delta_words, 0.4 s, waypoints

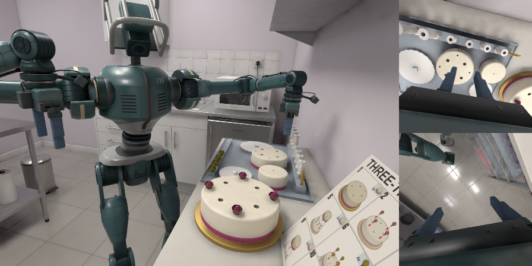R -361 185 511, 0 100 0, 76 0 -64, 110. L 372 252 866, 0 100 -1, -30 -1 -95, 41. Base. Camera 438, 1 30 95, 100 -4 0

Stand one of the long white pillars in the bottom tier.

R right 0 L right 78 up 2 away 83 tipaway 0 B500500500
